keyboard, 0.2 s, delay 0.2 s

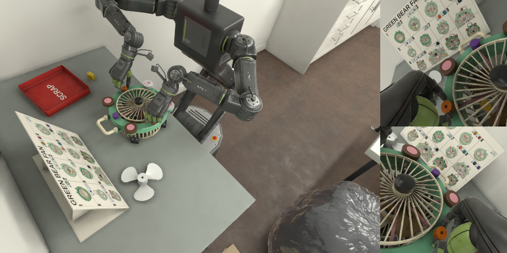R -204 830 829, 1 100 1, -54 1 -84, 13, tips 17 27 124, 16 66 125, 6 44 72, -10 40 64, -22 39 57. L -54 827 656, 0 100 0, 65 0 76, 12, tips 13 -28 124, 16 -67 125, 6 -44 71, -10 -40 64, -22 -39 57. Base. Camera 962, 9 79 60, 99 -12 0

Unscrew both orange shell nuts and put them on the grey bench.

R> d1 s1 e14 x8 index 0 -2 0 L> d1 s1 e14 x2 index 0 2 0
